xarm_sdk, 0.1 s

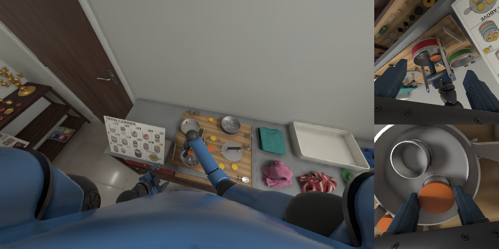R 433 -3 65, 0 0 -100, 23 97 -1, 59. L 233 148 221, 59 -32 -74, 76 52 38, 94. Base. Camera 100 5 918, 55 4 -84, 7 -100 0
right.set_servo_cartesian([433.1, -3.1, 65.0, -179.7, -0.2, 166.5])
right.set_gripper_position(530)
left.set_servo_cartesian([232.7, 147.6, 221.2, 152.7, 33.5, 108.3])
left.set_gripper_position(850)
base.move(0.0, 0.0, 0.0)

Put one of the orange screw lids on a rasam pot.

right.set_servo_cartesian([433.3, -3.1, 64.7, -179.7, -0.2, 166.4])
right.set_gripper_position(632)
